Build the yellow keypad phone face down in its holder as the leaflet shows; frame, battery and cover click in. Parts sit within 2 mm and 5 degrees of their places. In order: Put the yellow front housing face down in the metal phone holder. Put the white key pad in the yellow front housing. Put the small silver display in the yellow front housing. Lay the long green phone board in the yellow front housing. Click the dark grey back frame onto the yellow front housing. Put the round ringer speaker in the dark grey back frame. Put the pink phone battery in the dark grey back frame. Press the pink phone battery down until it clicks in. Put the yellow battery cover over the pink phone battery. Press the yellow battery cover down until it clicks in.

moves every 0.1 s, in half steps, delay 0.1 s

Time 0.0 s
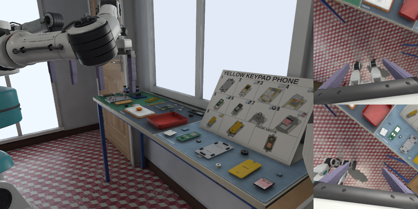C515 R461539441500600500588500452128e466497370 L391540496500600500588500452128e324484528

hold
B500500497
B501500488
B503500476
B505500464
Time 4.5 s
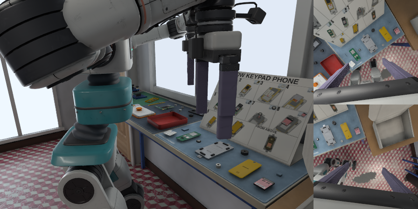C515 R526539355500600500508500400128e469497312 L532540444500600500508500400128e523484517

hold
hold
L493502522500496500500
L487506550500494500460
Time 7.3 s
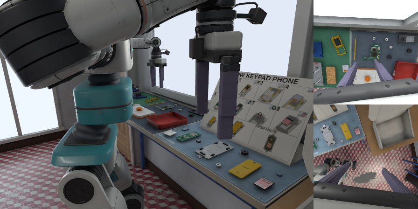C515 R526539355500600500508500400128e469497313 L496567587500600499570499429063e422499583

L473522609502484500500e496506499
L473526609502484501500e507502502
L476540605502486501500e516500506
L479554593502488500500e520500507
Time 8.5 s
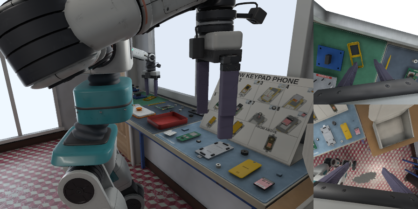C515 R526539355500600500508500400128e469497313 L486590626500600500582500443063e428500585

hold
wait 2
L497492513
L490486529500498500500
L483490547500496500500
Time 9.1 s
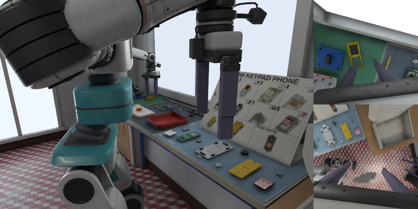C515 R526539355500600500508500400128e469497313 L486590627500600500582500443063e428500585

L479498557
L484510543500498500500
L493520524
L496514511
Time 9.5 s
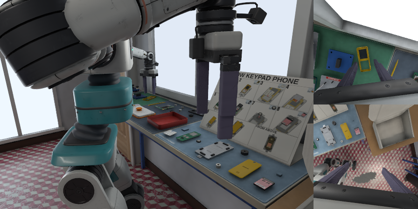C515 R526539355500600500508500400128e469497313 L482589637500600499583499445063e433500586

hold
hold
L500500500
hold
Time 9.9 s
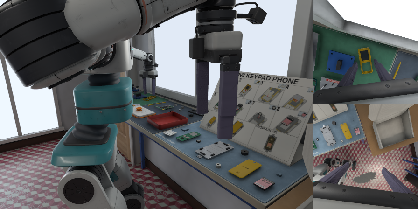C515 R526539355500600500508500400128e469497313 L482591639500600500584500445063e434500586

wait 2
L500508500
L500516500
L500520500
L498522500
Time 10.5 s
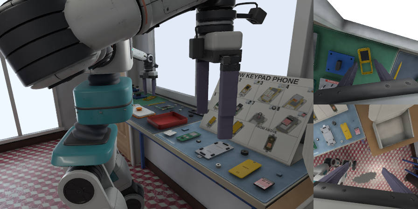C515 R526539355500600500508500400128e469497313 L482594639500600500584500445063e435501586

L500522500
L500518500
L500512500
L500508500
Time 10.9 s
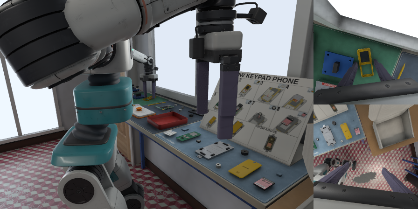C515 R526539355500600500508500400128e469497313 L482598639500600500584500445063e437501586

hold
hold
L500500500500498500485
hold
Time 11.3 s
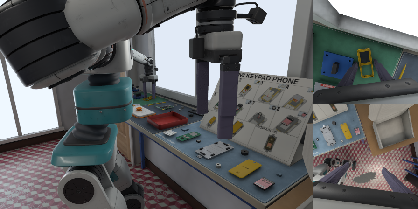C515 R526539355500600500508500400128e469497313 L482599639500600500584500445063e437501586

hold
hold
hold
L502500500500502500497
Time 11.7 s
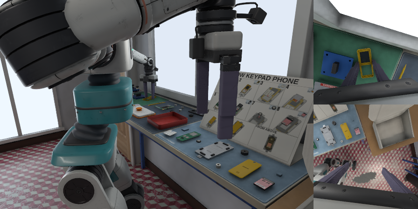C515 R526539355500600500508500400128e469497313 L482599639500600500584500446049e437501586

hold
L500500500
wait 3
L501478496
L505454486
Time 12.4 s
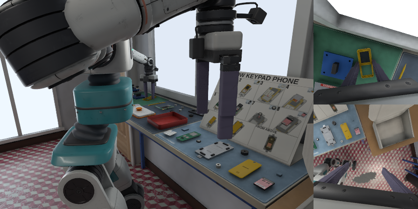C515 R526539355500600500508500400128e469497313 L482599639500600500584500445049e437501586

L513438462500502500500e455496492
L522434435500504502500e449496492
L530448413500506500500e456498488
L535470399500506500500e467498491
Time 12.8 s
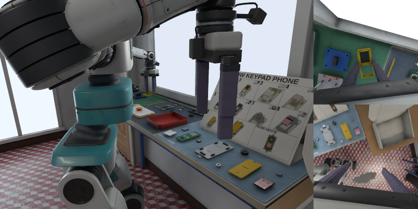C515 R526539355500600500508500400128e469497313 L485586631500600500583501444049e428500585

L538486392498506500500e482498494
L539496388498506500500e493498498
L539500386498506500500e502500501
L537502388498506500500
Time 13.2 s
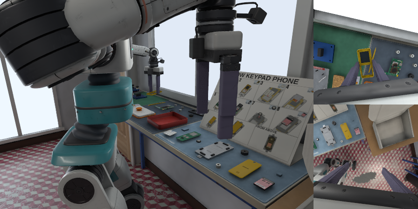C515 R526539355500600500508500400128e469497313 L493582607500600501580501440049e423499583

L539502388498508500500
L539502388496508501500
L539500388498506499500
L537500388498506499500
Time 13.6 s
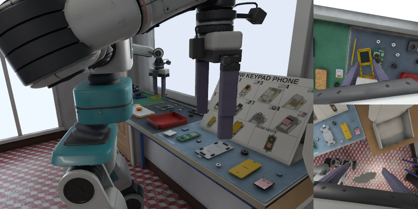C515 R526539355500600500508500400128e469497313 L501582582499600501577501436049e428499585

L537500388498506500500
L539502390498506500500
L539502390498508500500
L538500390498508500500
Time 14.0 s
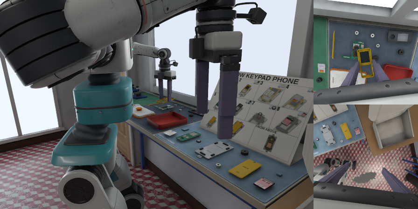C515 R526539355500600500508500400128e469497313 L510582557500600501574501432049e443500587

L538500390498506499500e603506492
L538500390498506499500
L539498390500506500500
L537500388500506500500
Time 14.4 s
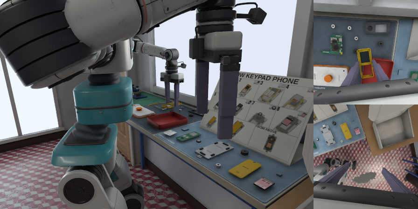C515 R526539355500600500508500400128e469497313 L518582533500600500570500428049e465502585

L539500390498506499500
L538500390498508500500
L538500390498508500500e602504428
L539500388498506499500
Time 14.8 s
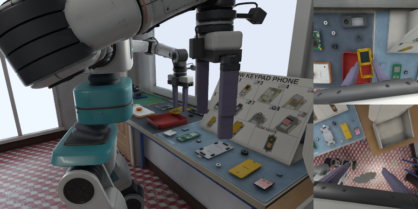C515 R526539355500600500508500400128e469497313 L526582508499600501566501425049e491505573

L539500388498506499500
L537500388500506498500
L539500390500508498500
L539500390498508499500
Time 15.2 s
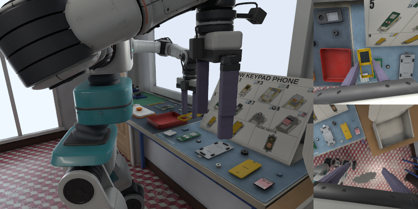C515 R526539355500600500508500400128e469497313 L535582483499600501563501422049e511506553

L538500390498506500500
L538502390500506498500
L539508390500508498500
L538514394498508499500
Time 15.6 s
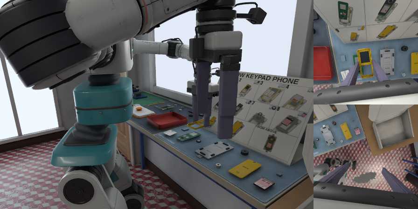C515 R526539355500600500508500400128e469497313 L543582459499600501559501419049e522508530

L533526408498506499500
L526536426
L516538455500502498500
L510532481
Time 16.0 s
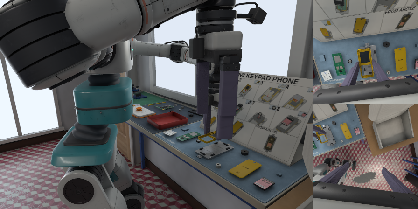C515 R526539355500600500508500400128e469497313 L550588438499600501555501417049e524511507

L505520497498502499500
hold
hold
L502500500500500498500
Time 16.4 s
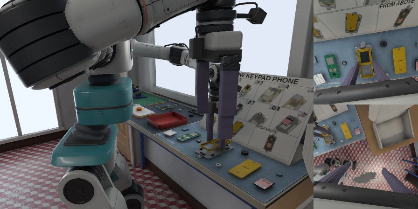C515 R526539355500600500508500400128e469498313 L551592435499600500554501416049e523514504

hold
hold
hold
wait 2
L496504499500498500500
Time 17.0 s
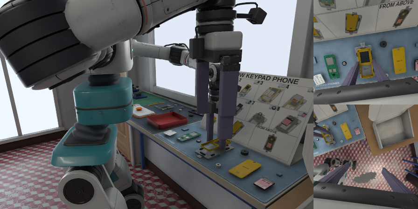C515 R526539355500600500508500400128e469498313 L551592435500600500554500416049e523513504

L492510500
L494516499
L500518500
L500514500
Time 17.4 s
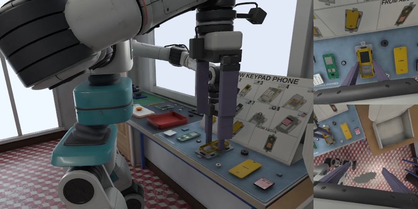C515 R526539355500600500508500400128e469498313 L550595435500600500555500416049e523515504

L500510500
hold
L500502500500500500508
hold
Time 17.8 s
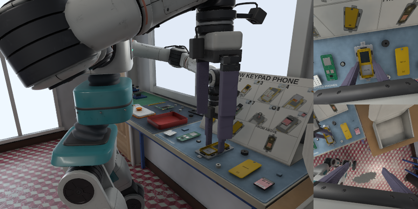C515 R526539355500600500508500400128e469498313 L550597435500600500555500416049e523516504

hold
hold
hold
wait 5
L499476502
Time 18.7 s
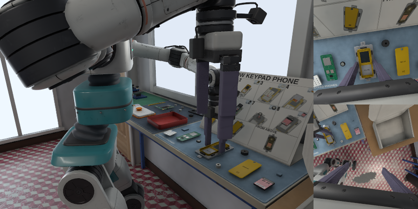C515 R526539355500600500508500400128e469498313 L550597435500600500555500416057e523516504

L495454505
L489440513500498500500
L476438522500496502500
L460458540500496502500
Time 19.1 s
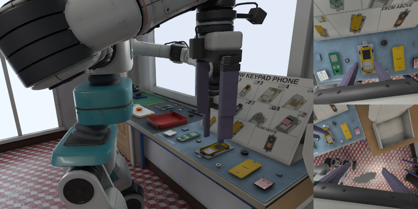C515 R526539355500600500508500400128e469498313 L548586437500600500556500417057e524511507

L445482554500494500500
L432496568500492500500
L425500575500492502500
L421502581500492502500
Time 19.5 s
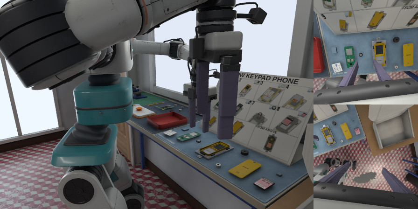C515 R526539355500600500508500400128e469498313 L535582450501600500560499420057e523508522

L419502581500490502500
L422502578500490502500
L428506571503492503500
L442520557503494503500
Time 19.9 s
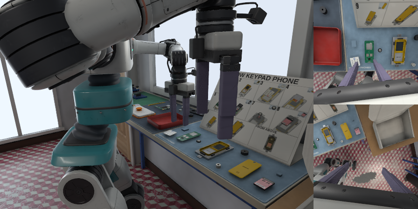C515 R526539355500600500508500400128e469498313 L516582469501600500566499424057e516508545

L460534540500496502500
L476538522500498502500
L490532509
L496520501
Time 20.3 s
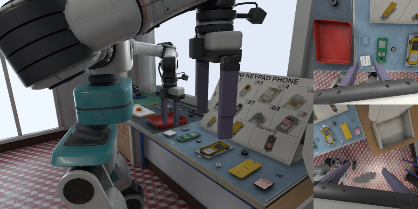C515 R526539355500600500508500400128e469498313 L511589475500600500567500426057e512511550

hold
hold
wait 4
L500510500
L500520500500498500500
